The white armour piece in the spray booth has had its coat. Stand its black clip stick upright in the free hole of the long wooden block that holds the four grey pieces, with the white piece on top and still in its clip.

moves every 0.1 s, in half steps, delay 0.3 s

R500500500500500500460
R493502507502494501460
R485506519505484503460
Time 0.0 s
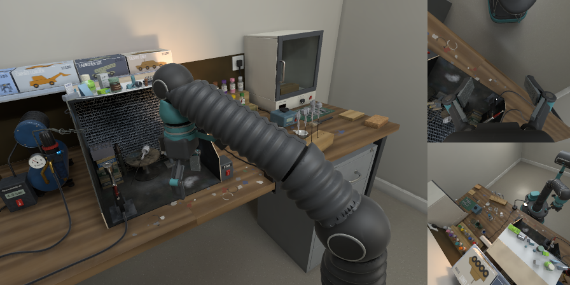C527 R479585364500600500475500403096e550577321

R473510532508472503460
R465512541512462503460
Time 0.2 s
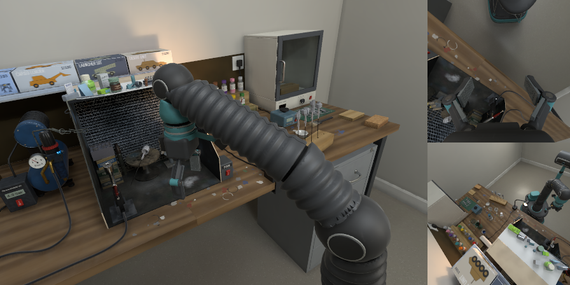C527 R479585364499600501476500403093e549577321

R459514549514456505474
R458512551514454505500
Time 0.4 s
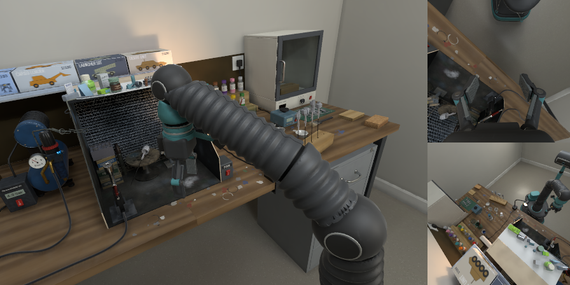C527 R476586368498600503485503401060e548578322

R457512553514454505500
R455512552514454505500
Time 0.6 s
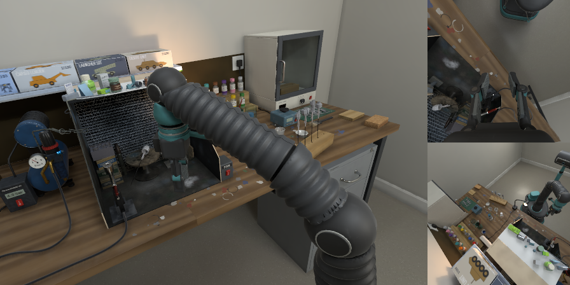C527 R472588373496600507501507400034e545578324

R458512551515454503500
R456512550515454503500
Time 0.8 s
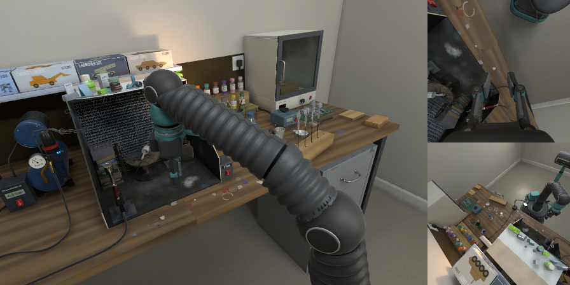C527 R467589378493599511518512402034e542579326

R456512550517454504500
R458512551517454504500
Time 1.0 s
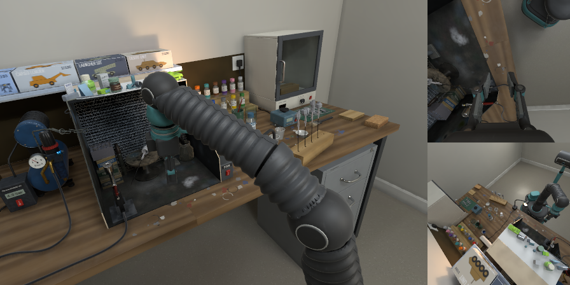C527 R463590384490598514534517408034e539580329

R459512549517454504500
R457514548516454501500
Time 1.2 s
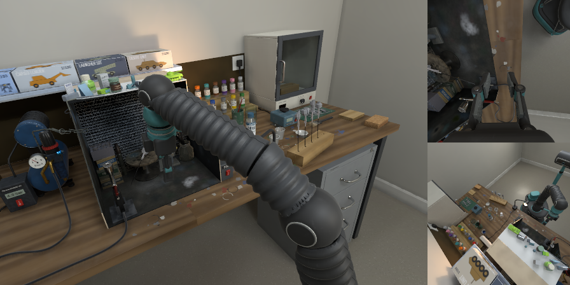C527 R459591388487598517545521413034e537581330

R456512547516454501500
R456514550518456502500
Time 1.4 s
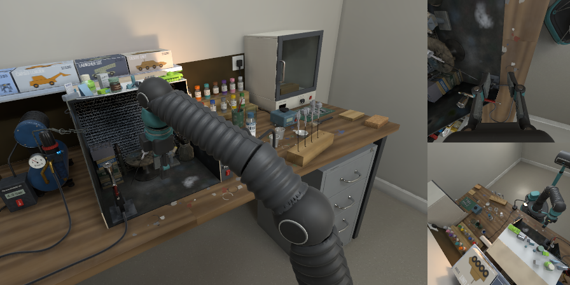C527 R454593394481596520562528427034e534582333

R457512548517456504500
R457514545518456502500
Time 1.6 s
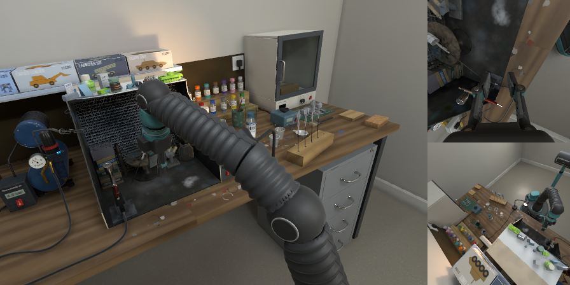C527 R450594398479595522571530436034e532583335

R458514547519456504500
R458512547519456504500
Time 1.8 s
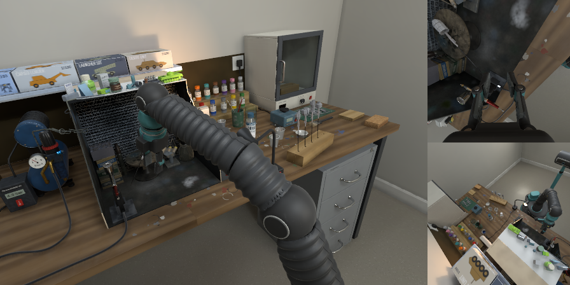C527 R444596405473593524582535455034e528585339

R462512542517460504500
R467510533515468503500
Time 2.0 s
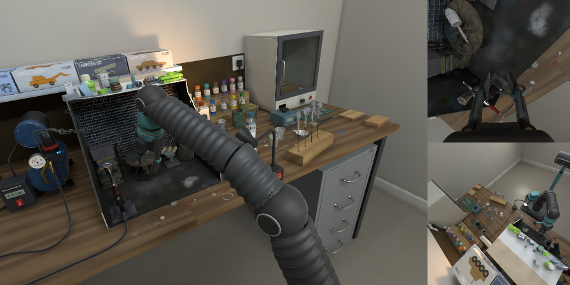C527 R440597409468591525588538471034e526587341

R477508526511476502500
R483506518509482501500
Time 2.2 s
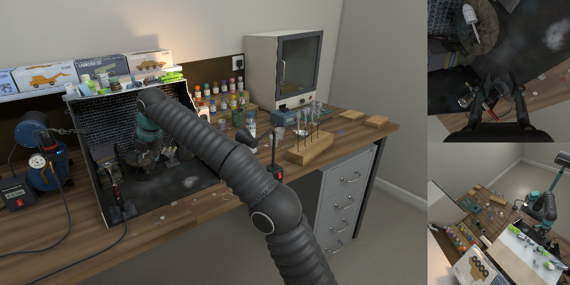C527 R435599414464590526591540487034e524589344

R490504510504490501500
R496500502502496501500
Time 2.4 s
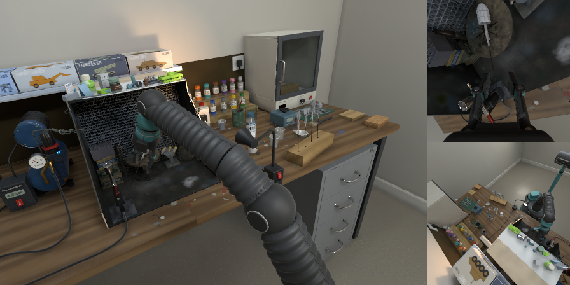C527 R433599417461588526591541497034e523590346

hold
hold
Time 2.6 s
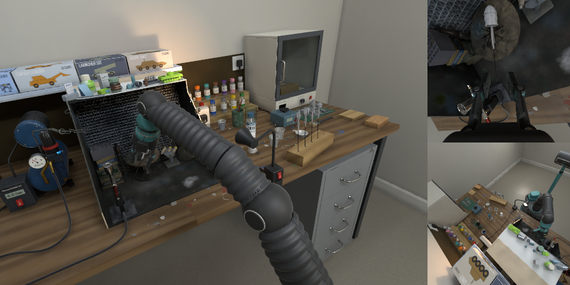C527 R432600418460588526591541502034e522591347

R492512502
R482524502
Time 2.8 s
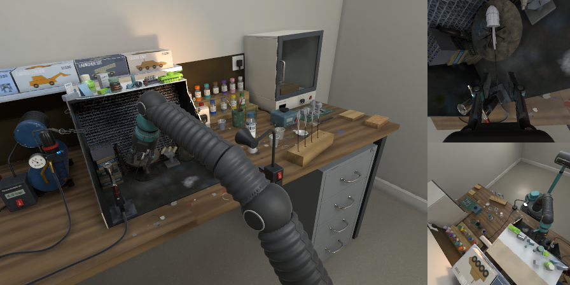C527 R432600418459588526591542503034e522591347

R475538505
R473540508
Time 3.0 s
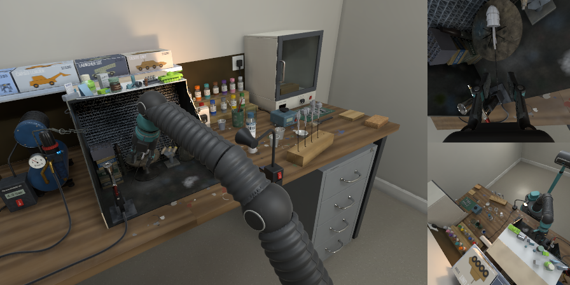C527 R431601418459587526591542503034e522591347

R479538510
R485530507
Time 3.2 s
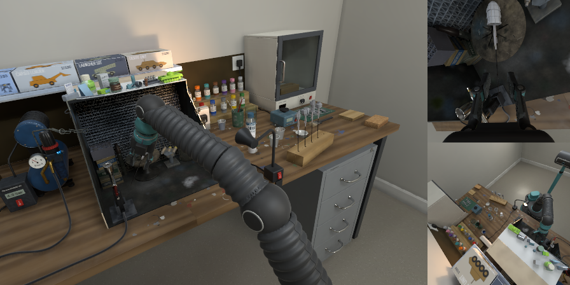C527 R428604419459588526591542503034e521591347

R492516504
R493510503
